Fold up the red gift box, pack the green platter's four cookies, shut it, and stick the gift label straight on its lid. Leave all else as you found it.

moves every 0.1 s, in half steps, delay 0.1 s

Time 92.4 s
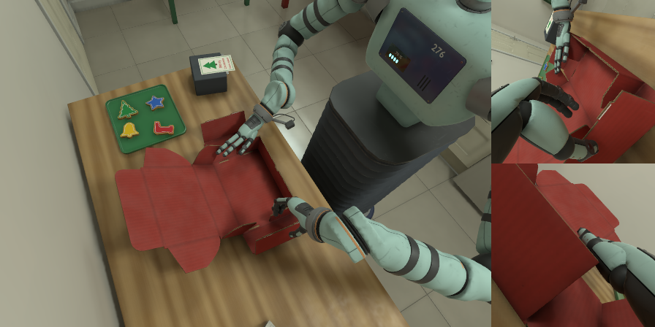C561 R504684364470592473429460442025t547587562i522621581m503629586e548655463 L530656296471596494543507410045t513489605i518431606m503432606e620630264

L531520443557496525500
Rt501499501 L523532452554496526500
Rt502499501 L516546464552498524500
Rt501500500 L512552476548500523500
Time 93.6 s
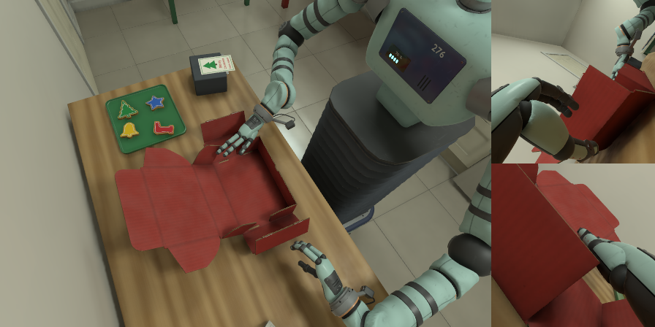C561 R504684364470592473429460442025t546587563i522621581m503629586e548655463 L539670282442562553530577444045t513489605i518431606m503431605e631652279

L497498503
Rt501500500 L496498505
L497498503
hold
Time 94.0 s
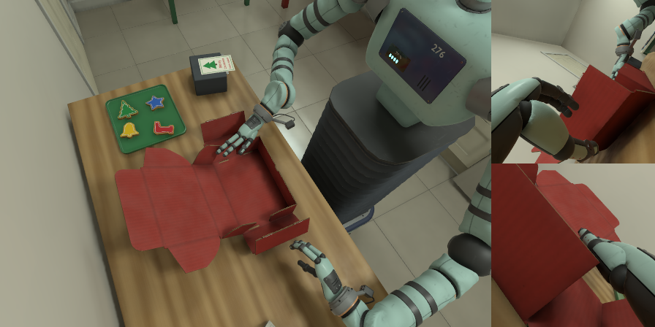C561 R504684364470592473429460442025t546588562i522621581m503629586e548655463 L538670282442562553530577443045t513489605i518431606m503431605e631652279

hold
R497504503 L500478497e500500500
R497488503 L499456494e500498497
R497476503 L498440493494502495500e503486484
R502462504t500500501 L495432493487502487500
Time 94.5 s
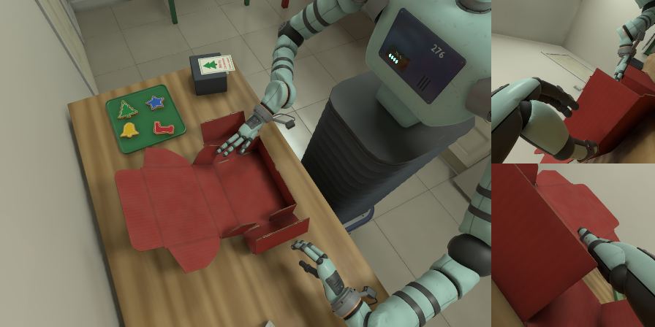C561 R504684364470592474429460441025t547587562i522621581m503629586e548655463 L539667281442562553530577443045t513489605i518431606m503431605e631652279

R509442505 L484436500476504473500
R512426504500498500500 L472446509465508461500
R507418495504488498500t499501500e454466496 L463456514458508456500
R499422482511474496500t500500499 L457462514456506456500
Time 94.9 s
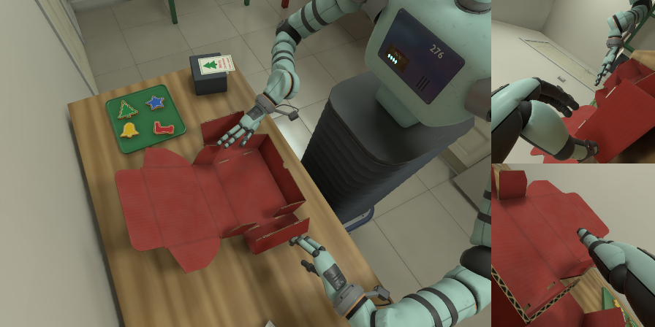C561 R505672365469591473430459441025t546587563i522621581m503629586e546654463 L535653281458581542541558430045t513489605i518431606m503431605e628641269

R491440467519458492500 L450466521452506461500
R485458455524448489500t501500500 L442470530447506467500
R482464449524444489500t499501500 L432476540441504481500
R483466448523442488500t499500500 L427482546441504493500
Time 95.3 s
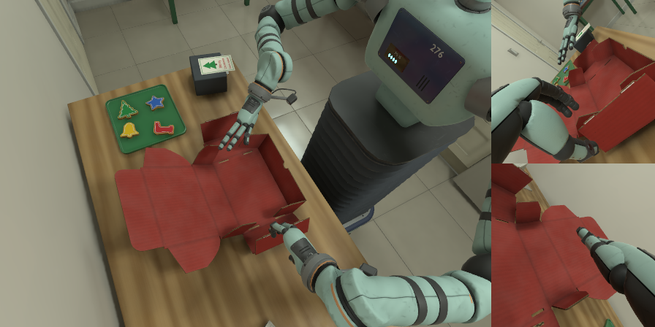C561 R504659357481596479448472419026t548587562i522621581m503629585e527638458 L525647284487599510549515414045t513489605i518431606m503431605e610622263

R485466449524442486500t501500500 L439486543450504498500
R485466449523444488500t501500500e453432421 L454490535463504501500
R487468453520450491500t500500501e470452419 L476494520480504502500
R492476462515462491500t499500500 L495498506493502502500
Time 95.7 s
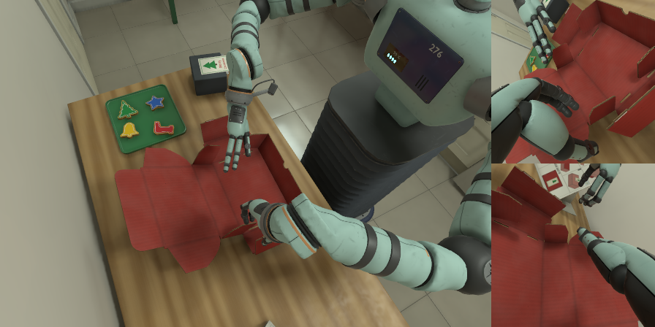C561 R500653347496600493487492401025t548587562i522621581m503629585e514620445 L511645291491596473547480414045t513489605i518431606m503431605e593613269

R499484479509480495500
R502494494
R502498501500498500500
hold
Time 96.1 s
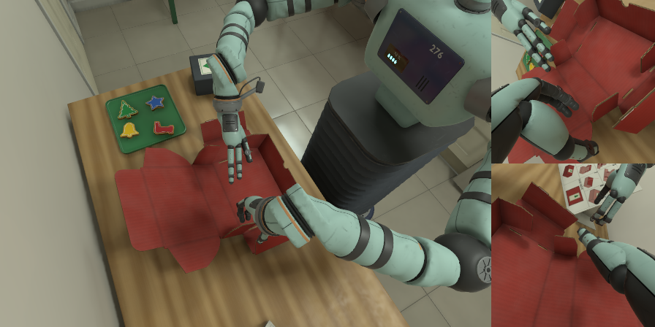C561 R499650341500600500505500400025t547587562i522621581m503629585e511615435 L510645291490595470546478414045t513489605i518431606m503431605e592613269

hold
hold
hold
R503496503 L504496501
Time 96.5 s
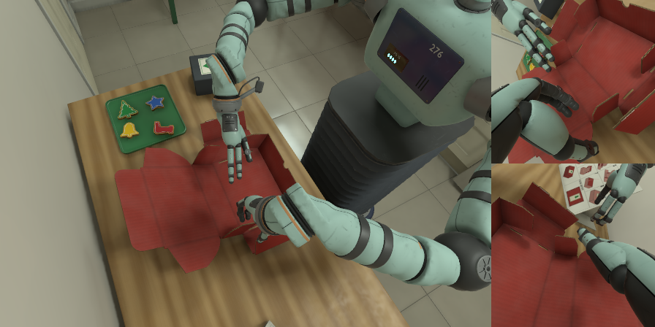C561 R499650341500600500505500400025t547587562i522621581m503629585e511616435 L510645292490595470546478414045t513489605i518431606m503431605e592613269

R505496504 L507496501
hold
hold
hold
Rt501500500i500499501
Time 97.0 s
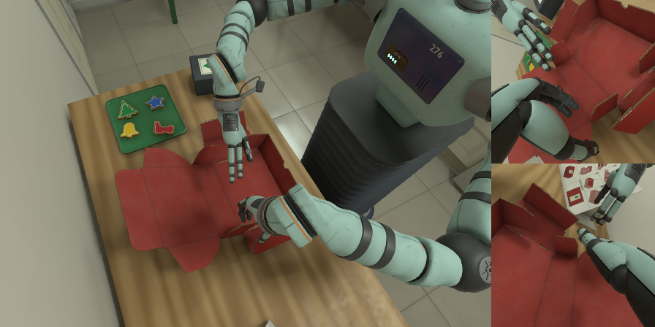C561 R499650342500600500505500400025t547587562i522621581m503629585e511616435 L510645291490595470546478414045t513489605i518431606m503431605e592613269

Rt513488507i497493507m500487511
Rt519465522i494483515m500450520
Rt506440535i492477517m501418500
Rt472424536i493475515m502424471
Rt450432523i496483509m501456458
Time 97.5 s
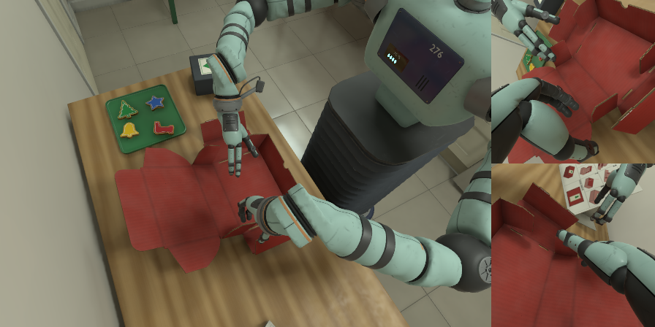C561 R499650342500600500505500400022t565559581i517606594m504581605e511616435 L510645291490595470546478414045t513489605i518431606m503431605e592613269

Rm501486471
Rt473478498
hold
hold
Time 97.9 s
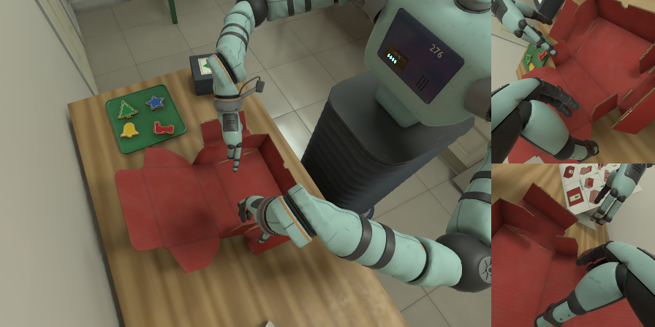C561 R499650342500600500505500400057t517494605i513590603m505537564e511616435 L510645291490595470546478414045t513489605i518431606m503431605e592613269

Rt499498499
Lt500502500i500498500m500503499
Lt500508501i498491501m500517491
Lt500515500i496485500m501529476
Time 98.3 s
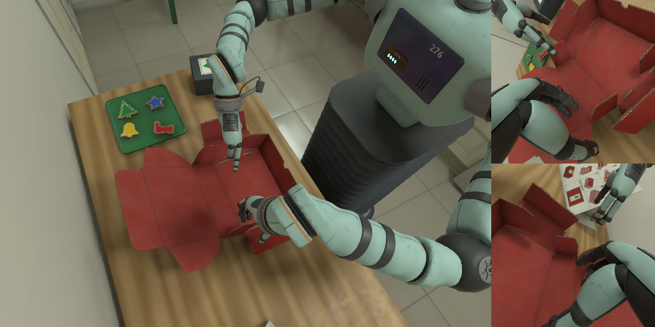C561 R499650342500600500505500400060t513490603i513590603m505536563e511616435 L510645291490595470546478414046t513490605i518430606m503433604e592613269

Lt500518499i495484498m502527464
Lt500514498i497489497m502516470
Lm501505483
Lm500502494
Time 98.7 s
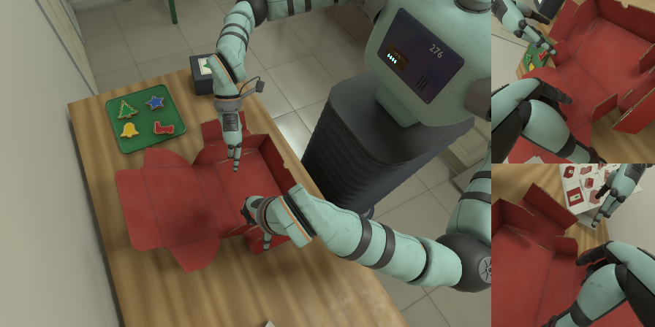C561 R499650342500600500505500400060t513490603i513590603m505536563e511616435 L510645291490595470546478414057t513509604i513414605m505463569e592613269

Lm500500496
Lm500500496
Lm500499497
hold
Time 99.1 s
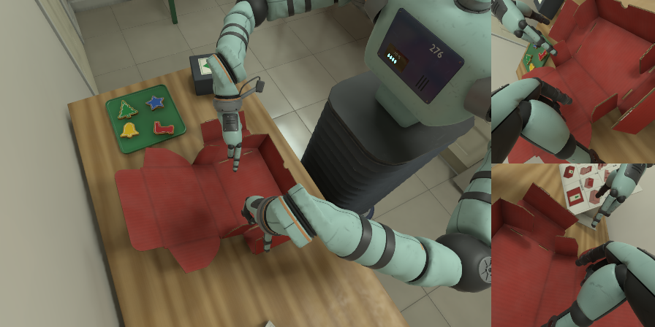C561 R499650342500600500505500400060t513490603i513590603m505536563e511616435 L510645291490595470546478414059t513511603i513414605m505464563e592613269

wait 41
R515514484 L497502507t500497501i499504500
R529534467 L493510512t500492501i499509495
R535558456 L491512514t500489498i500511491
R535578454 L490514515t500488493i500508489
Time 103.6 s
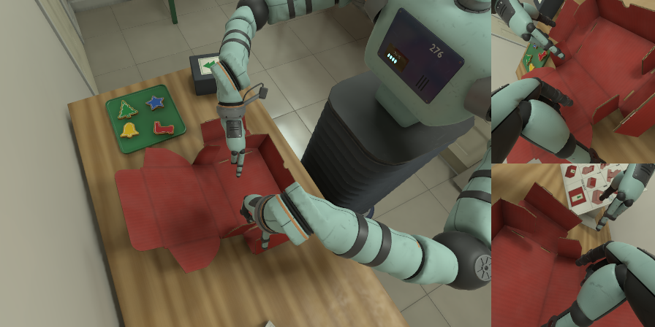C561 R502654338500600500505500400060t513490603i513590603m505536563e512618432 L509646293490595470546478414054t513508604i512419606m505463562e591614270

R525590469 L490514515t500489488i501508489
R513594490 L493516512500498500500t500490488i501510493
R504584501 L493516512t501489492i501510496
R503570503 L493516512t501489496i501508499
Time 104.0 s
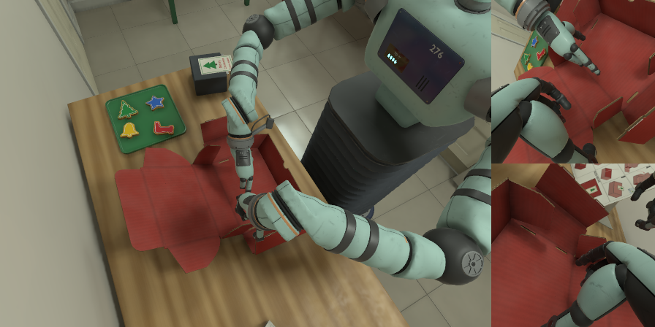C561 R507673331500600500505500400060t513490603i513590603m505536563e517628426 L507650295491595470547478414032t513492594i513433593m505463562e589616272

R503550503 L494518511t500495500i500501500
R502530501499502502500 L495520509t500497499i501506498m500500499
R502522501 L498520506t500502500i500501500m500500501
R502518501 L496520505t500499499
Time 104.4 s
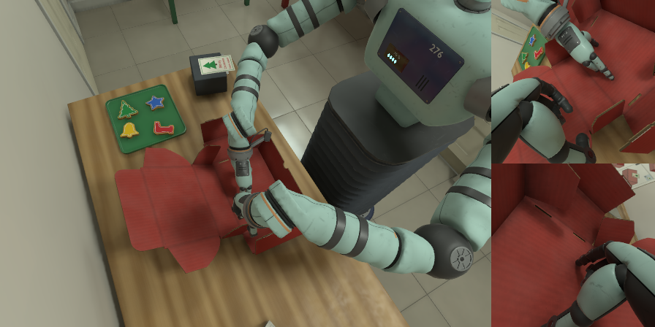C561 R507685331500600500505500400061t513490603i513590603m505536563e521634425 L505655297491595470547478414020t514484591i514439591m505463562e588618274

R502516504 L496522505i500501501m500500501
Rt501501501 L496522502t500492498i501508497m500500498
Ri501499501 L494522501t500498500i500499500m500500499
R499516504t502502501 L494520501
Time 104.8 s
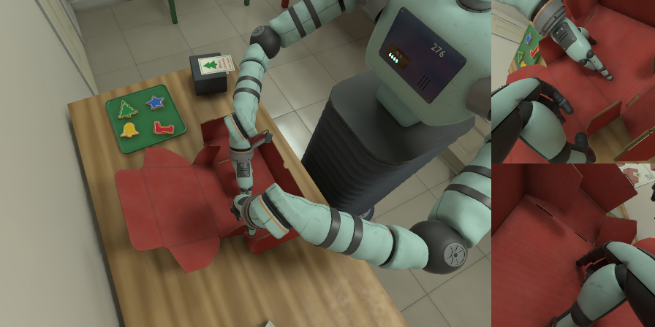C561 R508686331500600500504500400062t511488602i512590603m505536563e521635424 L504660298491595470547478414016t514482590i514443591m505463562e587621276

L499512502m500500501
Rt502503501 L500502500
Ri501499501
hold
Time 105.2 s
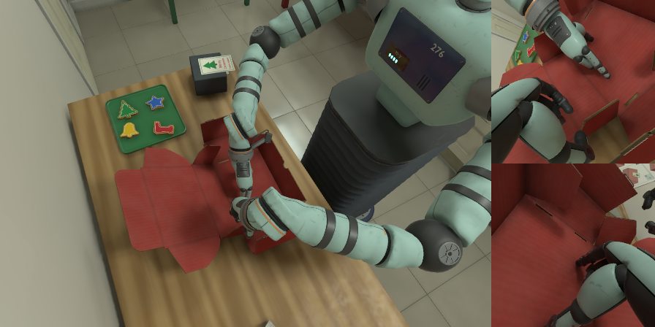C561 R507686331500600500505500400062t512488603i512589604m505536563e521635425 L504663298491595470547478414017t514481590i514440591m505463562e587622277

Ri502499500
Rt503504501
hold
L497498500
Rt502505501
Rt503505501
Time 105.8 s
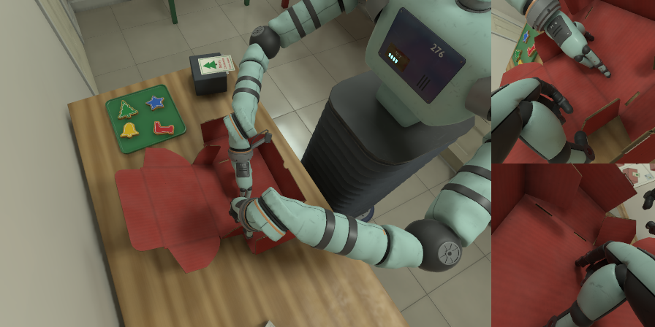C561 R507686331500600500505500400062t513488602i513589604m505536563e521635425 L503663298491595470547478414017t514481590i514440591m505463562e587622277

Rt503506501
Rt503506501
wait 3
Ri500499501
hold
hold
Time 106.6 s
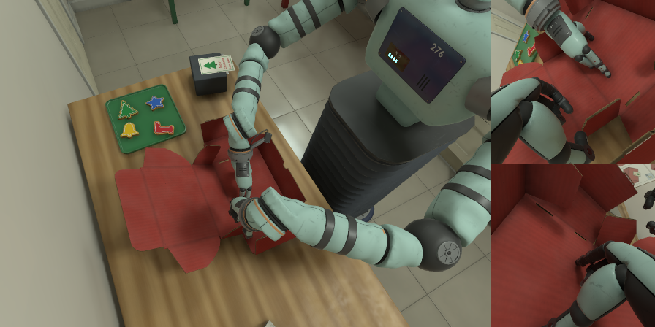C561 R507686331500600500505500400062t513488602i513590604m505536563e521635424 L503663298491595470547478414017t514481590i514440591m505463562e587622277

hold
Ri500497501 L500498500
hold
Ri500496502
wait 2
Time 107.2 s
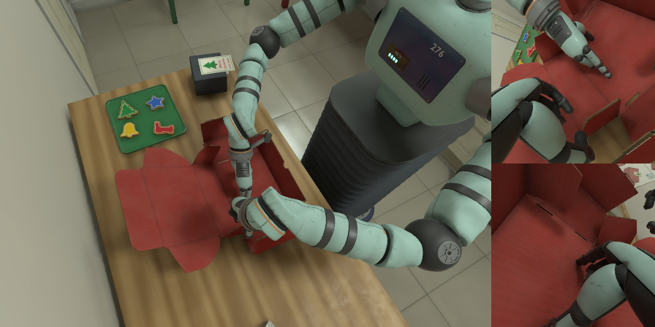C561 R507686331500600500505501400062t513489602i513590603m505536563e521634424 L503663298491595470547478414017t514481590i514440591m505463562e587622277

L500498500
Ri501496502
hold
hold
hold
hold
hold
hold
Ri500495502
hold
hold
hold
Ri501495502
hold
hold
hold
Ri501494502
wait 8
Ri500493502
Rt502505501
L501508498t501495500i500505500
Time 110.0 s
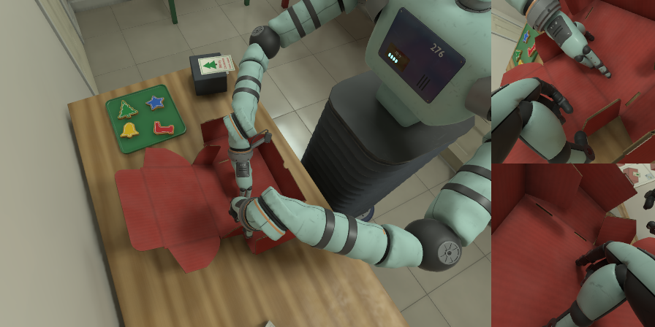C561 R507686331500600500505500400062t513488602i513590604m505536563e521635424 L503663298491595470547478414017t514481590i514440591m505463562e587622277

L500522497
L500530497
L501530498500502500500i500505500
Ri501492502 L500524500t500499500i500505500
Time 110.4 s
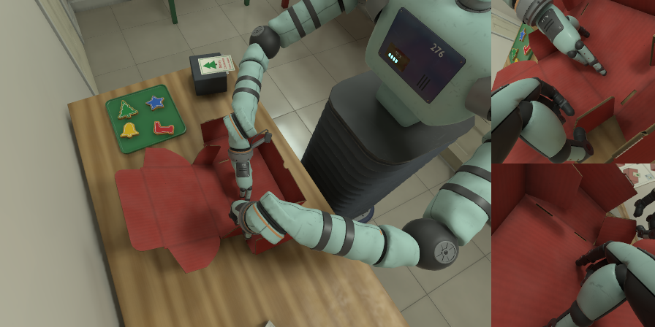C561 R507686331500600500505500400062t513488602i513590603m505536563e521635424 L503668298491595470547478414010t514477590i514444591m505463562e587624278

L500514500t500498500i501505500
L500506500t500497500i501505500
Lt500497500i500505500
L499498502t500497500i500505500
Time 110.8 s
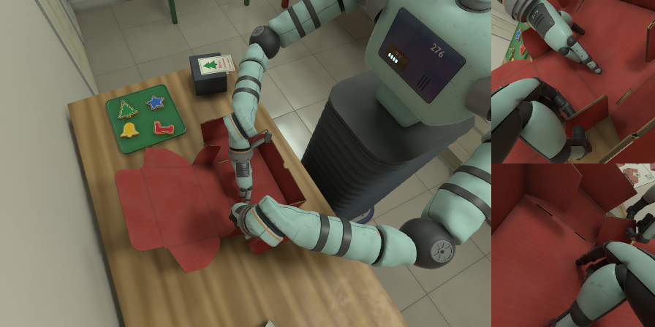C561 R507686331500600500505500400062t513488602i513590603m505536563e521635424 L503671298490595471546478414005t515474590i515450592m505463562e587626279

Ri501490503 Lt500497500i500505500
Rt503506501i501489503 L500498500t500497500i501505500
Ri501487503 Lt500496500
Ri501486503 L504498501499500502500t500496500
